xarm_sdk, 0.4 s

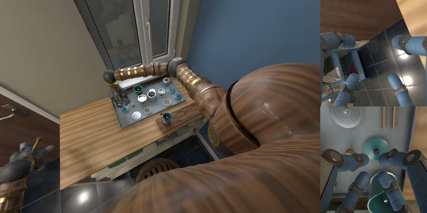R 699 -9 124, 0 0 -100, 75 66 0, 30, tips 0 -25 179, 25 0 179, 0 25 179, -25 0 178. L 560 579 154, 59 40 -71, 28 -92 -29, 90, tips 0 55 179, 54 0 179, 0 -55 179, -54 0 179. Base. Head -29 57. Camera 98 -31 859, 48 -27 -84, -48 -88 0
right.set_servo_cartesian([699.2, -9.5, 123.9, -179.8, -0.1, 131.3])
right.set_gripper_position(130)
right.move_thumb(0.0, -24.8, 178.8)
right.move_index(25.1, -0.1, 178.9)
right.move_middle(-0.2, 24.7, 178.5)
right.move_ring(-24.8, 0.0, 178.4)
left.set_servo_cartesian([560.5, 578.7, 153.7, -157.8, -40.4, 2.1])
left.set_gripper_position(391)
left.move_thumb(0.0, 54.9, 178.7)
left.move_index(54.4, 0.0, 178.6)
left.move_middle(0.0, -54.5, 178.7)
left.move_ring(-54.3, 0.0, 178.6)
base.move(0.0, 0.0, 0.0)
head.move(-28.7, 56.5)

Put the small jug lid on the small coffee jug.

right.set_servo_cartesian([706.4, -2.6, 93.1, -180.2, -0.2, 133.2])
right.set_gripper_position(133)
right.move_thumb(0.0, -24.3, 178.7)
right.move_index(24.5, -0.1, 179.0)
right.move_middle(-0.2, 25.0, 178.2)
right.move_ring(-24.5, 0.0, 178.6)
left.set_servo_cartesian([560.4, 578.6, 153.7, -157.8, -40.3, 2.1])
left.move_index(54.2, 0.0, 178.2)
left.move_middle(0.0, -54.3, 179.1)
left.move_ring(-54.1, 0.0, 178.2)
base.move(0.1, 0.1, 0.0)
